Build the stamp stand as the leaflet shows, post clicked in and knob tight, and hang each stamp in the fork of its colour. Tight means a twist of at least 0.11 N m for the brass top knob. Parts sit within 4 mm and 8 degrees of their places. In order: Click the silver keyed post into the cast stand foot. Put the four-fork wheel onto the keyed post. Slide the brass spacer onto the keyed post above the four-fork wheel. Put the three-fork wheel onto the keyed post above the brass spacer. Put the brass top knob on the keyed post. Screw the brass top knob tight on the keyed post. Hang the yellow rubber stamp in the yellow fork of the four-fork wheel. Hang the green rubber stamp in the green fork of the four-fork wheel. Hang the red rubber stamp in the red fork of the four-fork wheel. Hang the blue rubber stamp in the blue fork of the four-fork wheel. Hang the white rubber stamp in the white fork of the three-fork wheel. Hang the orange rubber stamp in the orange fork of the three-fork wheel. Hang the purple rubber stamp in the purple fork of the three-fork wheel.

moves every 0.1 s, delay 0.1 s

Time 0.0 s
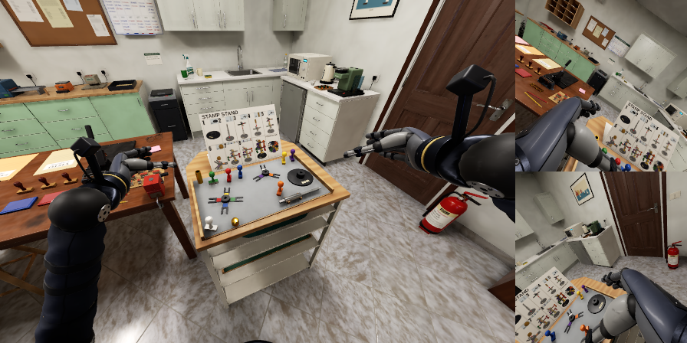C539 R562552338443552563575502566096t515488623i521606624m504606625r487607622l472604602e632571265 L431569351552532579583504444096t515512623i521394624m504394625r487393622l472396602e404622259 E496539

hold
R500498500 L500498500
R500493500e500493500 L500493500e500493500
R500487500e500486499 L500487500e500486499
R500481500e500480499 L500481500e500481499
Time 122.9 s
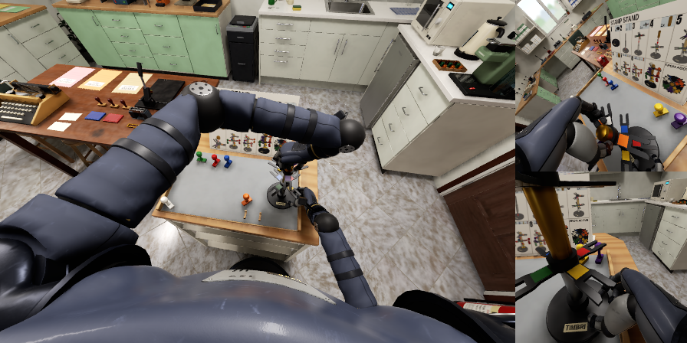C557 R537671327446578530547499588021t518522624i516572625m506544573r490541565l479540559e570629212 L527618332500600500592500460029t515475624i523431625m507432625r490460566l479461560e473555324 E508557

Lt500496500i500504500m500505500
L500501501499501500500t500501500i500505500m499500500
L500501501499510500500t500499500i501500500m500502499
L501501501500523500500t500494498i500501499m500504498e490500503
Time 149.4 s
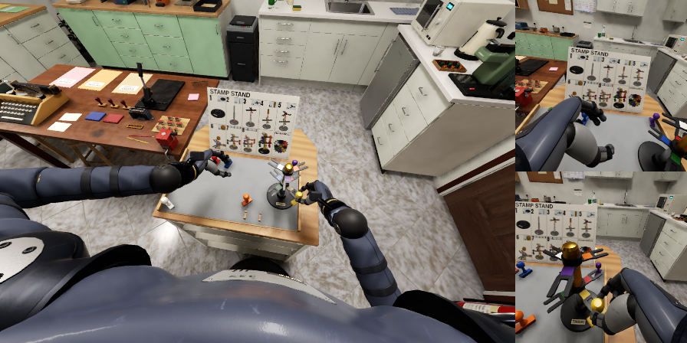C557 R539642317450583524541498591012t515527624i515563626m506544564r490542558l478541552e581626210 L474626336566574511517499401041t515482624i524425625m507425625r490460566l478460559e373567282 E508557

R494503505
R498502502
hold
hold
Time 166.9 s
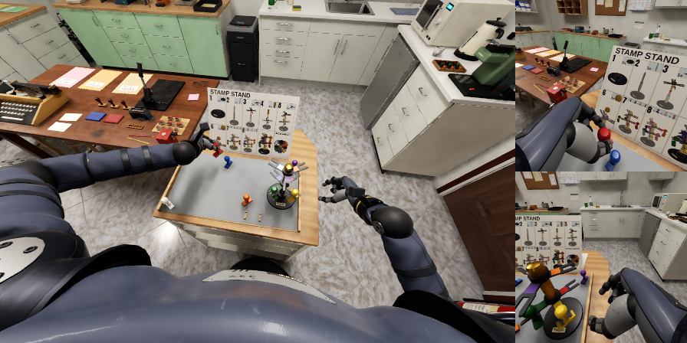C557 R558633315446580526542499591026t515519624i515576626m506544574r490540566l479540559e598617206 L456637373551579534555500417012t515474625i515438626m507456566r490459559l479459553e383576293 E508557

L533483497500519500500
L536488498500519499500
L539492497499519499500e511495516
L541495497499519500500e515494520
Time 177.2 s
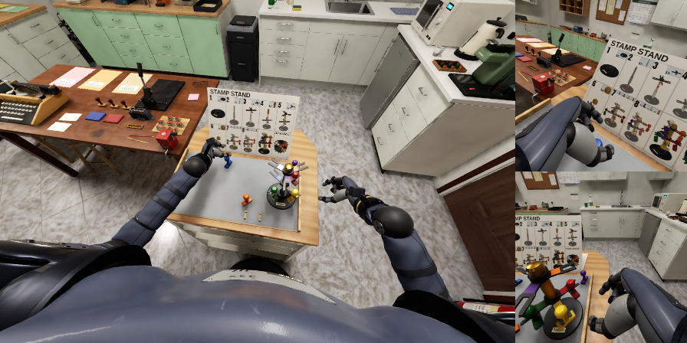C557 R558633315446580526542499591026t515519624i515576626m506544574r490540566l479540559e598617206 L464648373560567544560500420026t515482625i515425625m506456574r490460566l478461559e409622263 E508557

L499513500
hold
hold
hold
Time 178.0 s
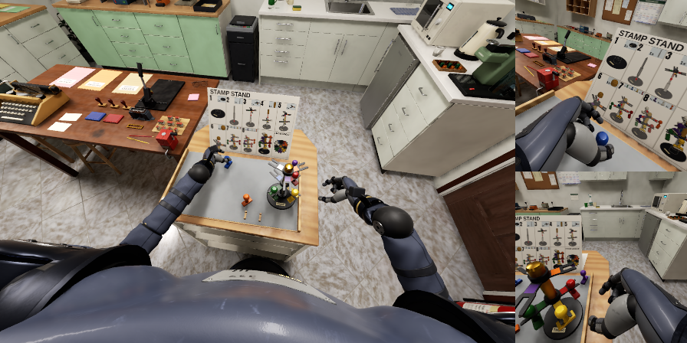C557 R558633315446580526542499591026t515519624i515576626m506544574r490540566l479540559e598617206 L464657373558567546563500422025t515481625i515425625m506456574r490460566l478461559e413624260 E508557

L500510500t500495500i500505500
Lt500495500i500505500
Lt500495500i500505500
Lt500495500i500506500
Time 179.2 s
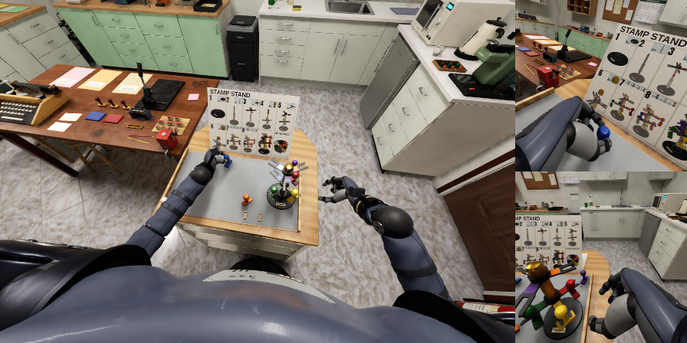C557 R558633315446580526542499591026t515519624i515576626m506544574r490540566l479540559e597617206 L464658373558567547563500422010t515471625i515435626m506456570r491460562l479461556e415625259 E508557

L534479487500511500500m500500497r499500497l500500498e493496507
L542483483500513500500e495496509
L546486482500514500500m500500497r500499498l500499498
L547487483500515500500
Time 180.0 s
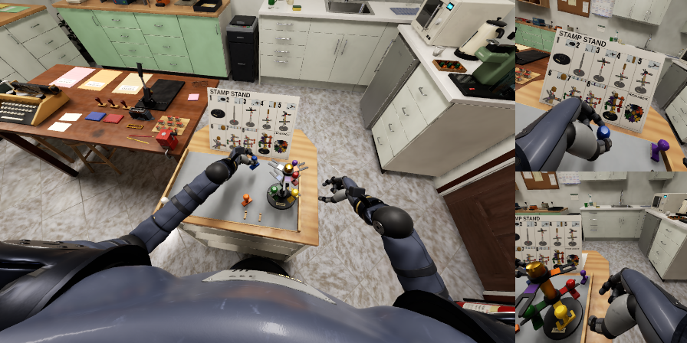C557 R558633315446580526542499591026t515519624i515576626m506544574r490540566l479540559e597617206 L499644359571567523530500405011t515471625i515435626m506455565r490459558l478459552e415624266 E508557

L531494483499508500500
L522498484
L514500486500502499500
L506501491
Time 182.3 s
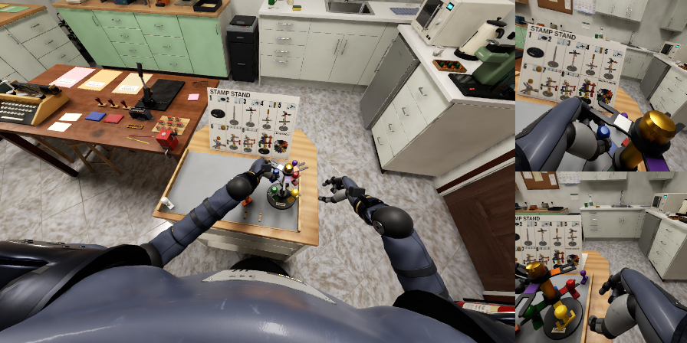C557 R558633315446580526542499591026t515519624i515576626m506544574r490540566l479540559e598617206 L518643342572568516521501402011t515471625i515435626m506455565r490458557l478459552e426628262 E508557

Lt500501500i500499500r500501500
Lt500502500i500498500r500501500
Lt500503500i500497500
Lt500504500i500496500
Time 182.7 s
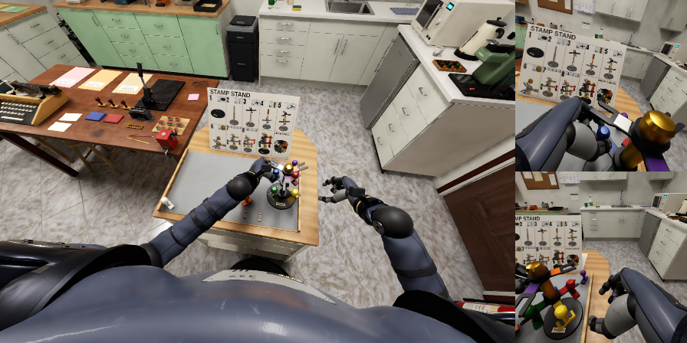C557 R558633315446580526542499591026t515519624i515576626m506544574r490540566l479540559e597617206 L518643342572568516521501402013t514473625i515433626m506455565r490459557l478459552e426628262 E508557

Lt500509500i500492500m500500502r500500502l500500502
Lm500501507r500499504l500500503
Lt501505499m500501508r500501506l501502505
Lm500501506r500500504l500501503
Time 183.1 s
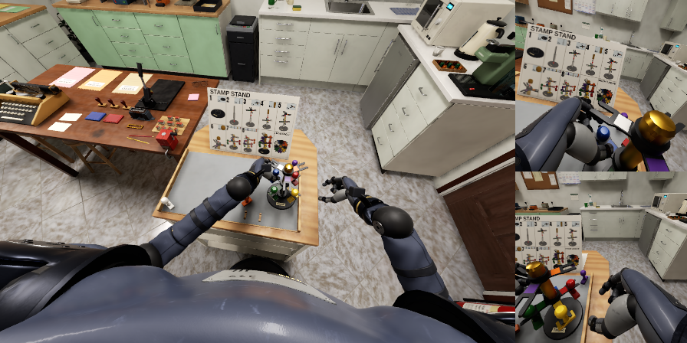C557 R558633315446580526542499591026t515519624i515576626m506544574r490540566l479540559e597617206 L518643342572568516521501402024t514480625i515426626m506456567r490459559l478459554e426628262 E508557

Lm500500503
Lr500500502l500500502
Lm500500501r500500502
hold
Lr500500501
Lr500501501l501501501
hold
L498499500
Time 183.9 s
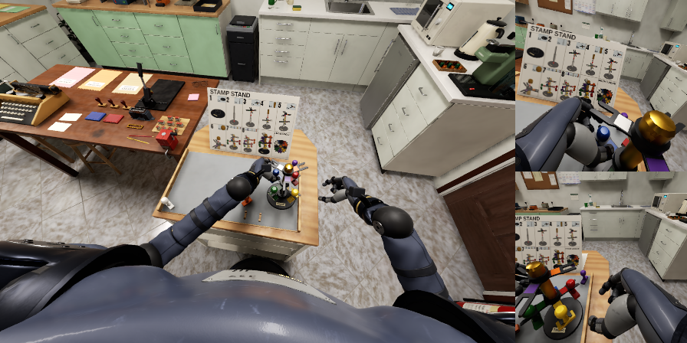C557 R558633315446580526542499591026t515519624i515576626m506544574r490540566l479540559e597617206 L518643342572568516521501402026t515481624i515424626m506457574r490459565l478460559e426628262 E508557

L491492498
L483485495501499500500e483496500
L474481493500498500500e478494496
L467483492499495501500e477494490
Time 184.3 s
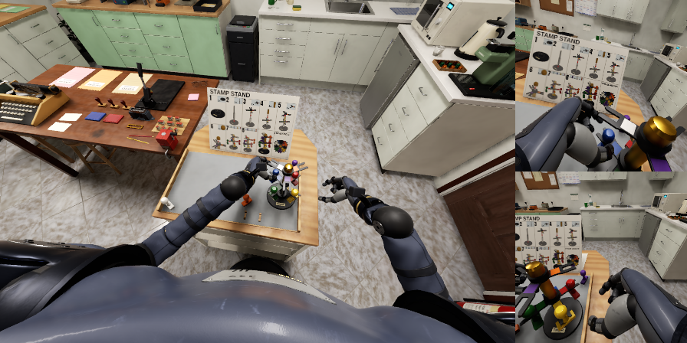C557 R558633315446580526542499591026t515519624i515576626m506544574r490540566l479540559e597617206 L513639341571568518523502403026t515481624i515424626m506457574r490460566l479461560e422627261 E508557

L461490490499490502500e480496479
L456498489499486503500e484498470
L454503488499483503500e487498466
L453505489499482504500
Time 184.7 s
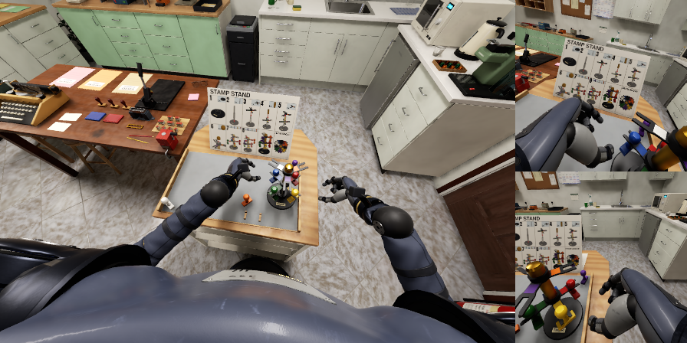C557 R558633315446580526542499591026t515519624i515576626m506544574r490540566l479540559e598617206 L498635337567570525535501406026t515481624i515424626m506457574r490460566l479461560e414625253 E508557

L453506489498482504500
L453506489498482503500
L453506489498482503500e493493470
L453505489498481503500e493492474
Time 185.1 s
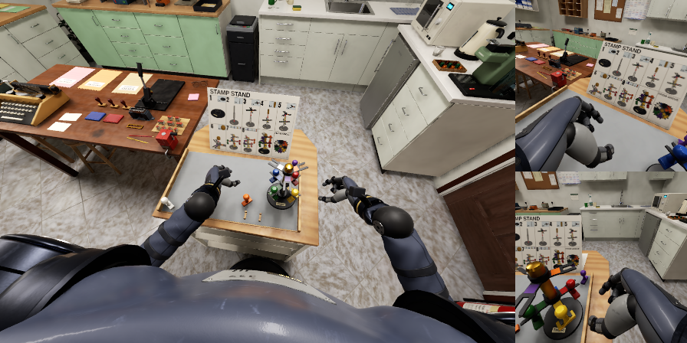C557 R558633315446580526542499591026t515519624i515576626m506544574r490540566l479540559e598617206 L475638333553574541560501420026t515481624i515424626m506457574r490460566l479461560e409624239 E508557

L453505490498481503500
L453506490497482503500
L453506490497482502500
L453506490497481502500e498494481
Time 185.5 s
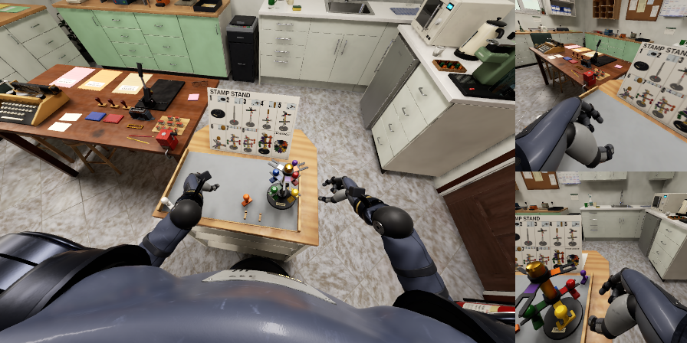C557 R558633315446580526542499591026t515519624i515576626m506544574r490540566l479540559e598617206 L454640329538577550579501439026t515481624i515424626m506457574r490460566l479461560e407620228 E508557

L453506490496481502500e497494485
L453506490496482502500e498495487
L453506490497482502500e500496487
L453506490497481502500e501497490
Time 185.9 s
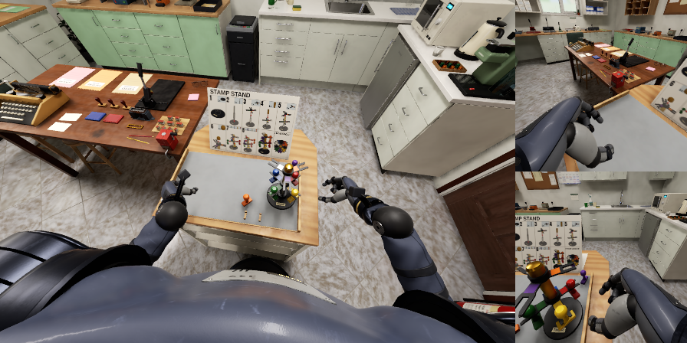C557 R558633315446580526542499591026t515519624i515576626m506544574r490540566l479540559e598617206 L434642325522581555592500462026t515481624i515424626m506456574r490460566l479461560e405617221 E508557

L453505490496481501500e501497493
L455506491496482501500e502499495
L460509492497485501500e502500496
L468513494497488500500e503501497
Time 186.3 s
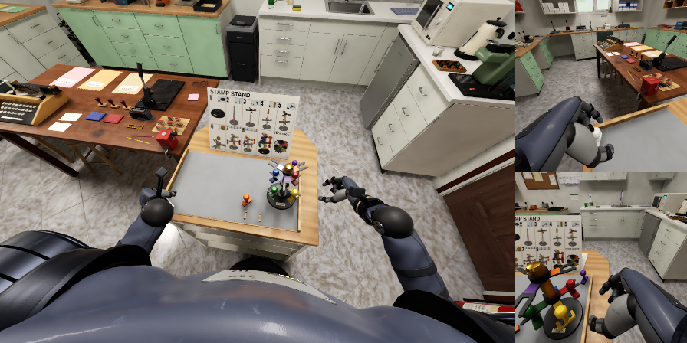C557 R558633315446580526542499591026t515519624i515576626m506544574r490540566l479540559e598617206 L413645321507584555599501487026t515481624i515424626m506456574r490460566l479461560e405616217 E508557

L481516496498492500500e504501498
L493516499
L499510500
L500503500
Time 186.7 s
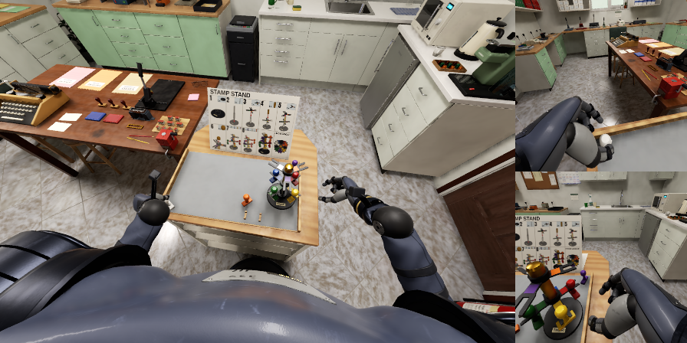C557 R558633315446580526542499591026t515519624i515576626m506544574r490540566l479540559e598617206 L406652320502585553600500496026t515481624i515424626m506456574r490460566l479461560e407616216 E508557

hold
hold
L499507501500502500500
L498513501499503500500
L499516501
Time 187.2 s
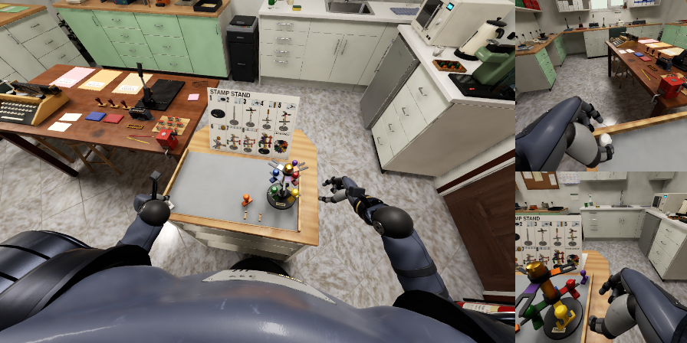C557 R558633315446580526542499591026t515519624i515576626m506544574r490540566l479540559e597617206 L406653320502585553600500495026t515481624i515424626m506456574r490460566l479461560e407616216 E508557

L499515501500501500500t500497500i500506499
L500513500t500496500i500507499e499500499
L501511499500501500500i500506500
Lt500496500i500504500
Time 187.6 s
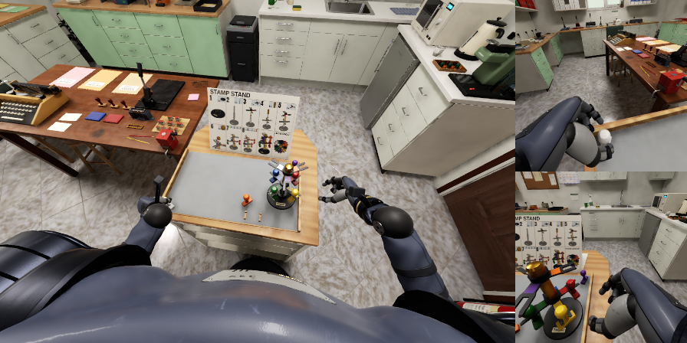C557 R558633315446580526542499591026t515519624i515576626m506544574r490540566l479540559e597617206 L406659320503585553600500493022t515479624i515429625m506457574r490460566l479461560e407616215 E508557

L500502500i500504500
Lt500497500i500505500
Lt500497500i500505500
Lt500496500i500505500
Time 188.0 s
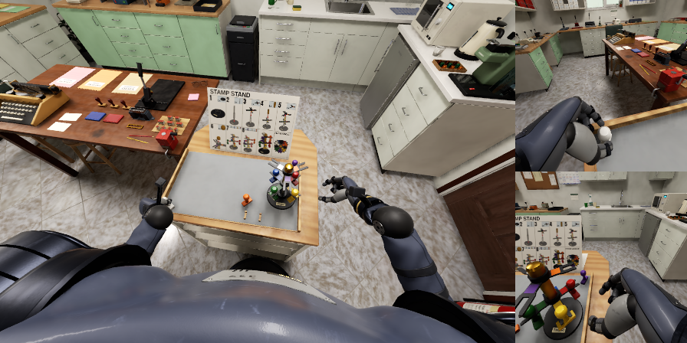C557 R558633315446580526542499591026t515519624i515576626m506544574r490540566l479540559e598617206 L406661320504585552600500493016t515476624i515433625m506456574r490460566l479461560e407616215 E508557

Li500505500
Lt500499500i500503499
Lt500494499i501507498m500500498r500499498l500499498
L500498500t500493498m500500497r500500497l501500497
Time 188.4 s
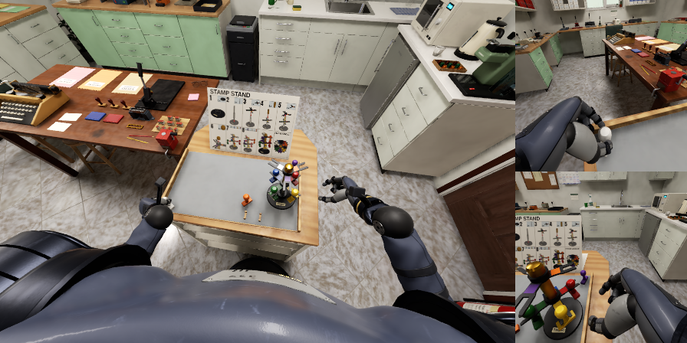C557 R558633315446580526542499591026t515519624i515576626m506544574r490540566l479540559e598617206 L406661320503585552600500493013t515474624i515436626m506456574r490460566l479461560e407616215 E508557

L501488501t500491498i501508498m500500497r500500497l501500497
L505477502500502500500m500500497r500500497l501500497
L518474506500508500500m500500497r500500497e491497505
L531478510500514500500t501493499m500500497r500500497l500500498e489497510
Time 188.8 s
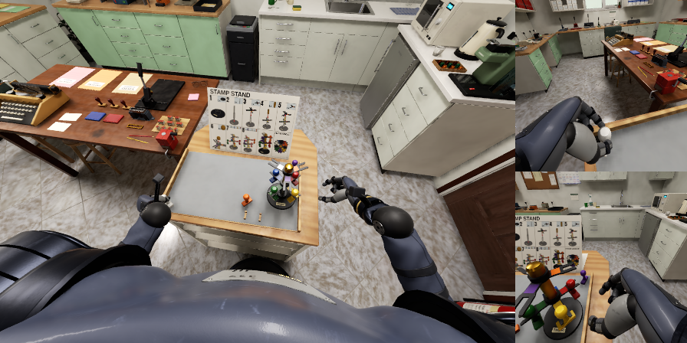C557 R558633315446580526542499591026t515519624i515576626m506544574r490540566l479540559e598617206 L408654320505585552600500490012t515474624i515437625m506456570r490460562l479461556e406616216 E508557

L539482513500518500500e491500513
L541485514500519500500m500500497r500499498l500499498e493502516
L541486514500519500500e494503518
L541485515500519500500e494503521
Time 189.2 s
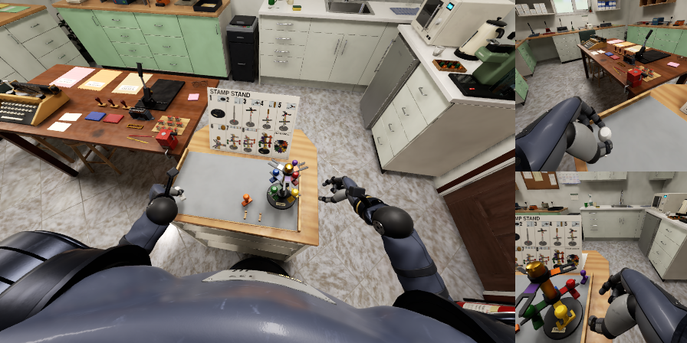C557 R558633315446580526542499591026t515519624i515576626m506544574r490540566l479540559e598617206 L425647326517585549594501465012t515474625i515437625m507456567r490460559l479460553e402616221 E508557

L541485514500519499500t500492498i501507498m500499498r500499498l500499499e495504524
L541485514500519499500e497504526
L541486514500519499500e499505528
L541485515500519500500e501505530
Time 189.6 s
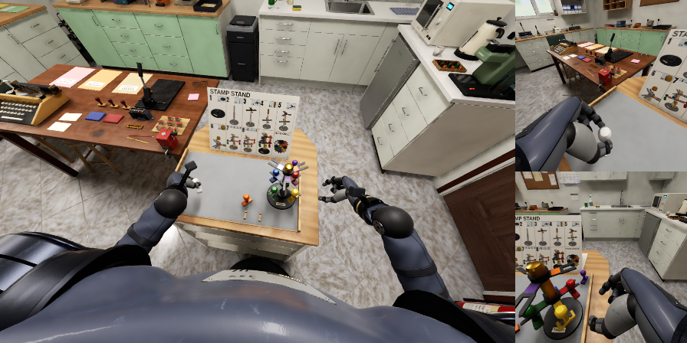C557 R558633315446580526542499591026t515519624i515576626m506544574r490540566l479540559e598618206 L443641331531585542581500441012t515474624i515437625m507455565r490458558l478459552e401618231 E508557

L541485514500519500500e502505532
L542485514500518499500e504504534
L542486515500518499500
L541485515500519499500
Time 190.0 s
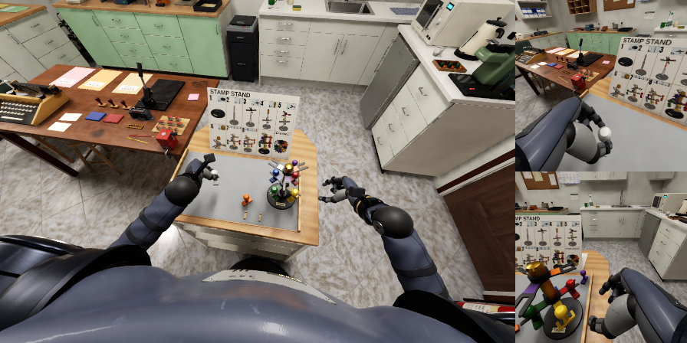C557 R558633315446580526542499591026t515519624i515576626m506544574r490540566l479540559e598617206 L461635337541585532562500421012t515474624i515437625m507455564r490458557l478459552e402620245 E508557

L541485515500519500500
L541485514500519500500
L542486514500519499500
L542486515500518499500e514497539
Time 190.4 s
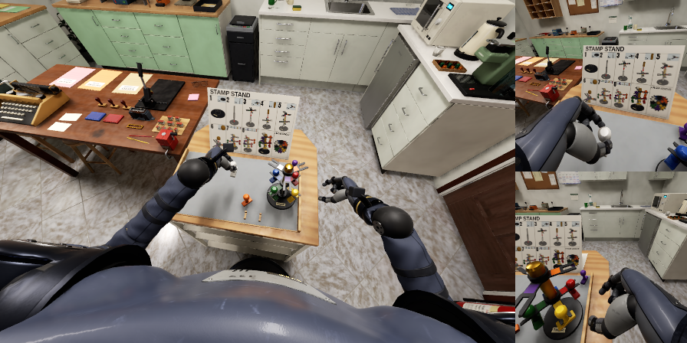C557 R558633315446580526542499591026t515519624i515576626m506544574r490540566l479540559e597617206 L479628343548585520537500407012t515474624i515437625m507455564r490458557l478459552e408621261 E508557

L542485515500518499500
L541485514500518499500
L538488510500516500500
L535492504500512500500
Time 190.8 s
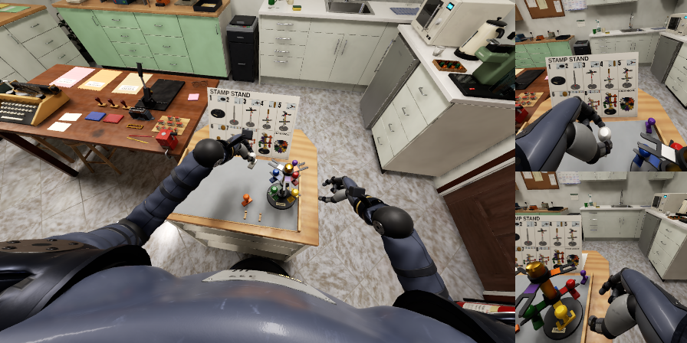C557 R558633315446580526542499591026t515519624i515576626m506544574r490540566l479540559e598617206 L497622348552585506512500401012t515474624i515437625m507455564r490458557l478459552e415620277 E508557

L527496497500507499500
L517499492
L508500493
hold
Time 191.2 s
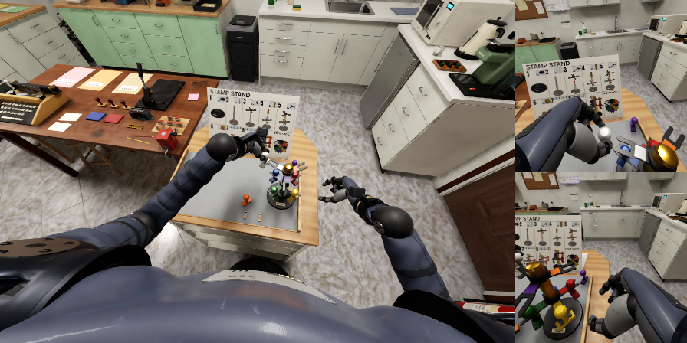C557 R558633315446580526542499591026t515519624i515576626m506544574r490540566l479540559e597617206 L507621347553585501503500400012t515474624i515437625m507455564r490458557l478459552e422620283 E508557

hold
hold
hold
L502500498501502500500
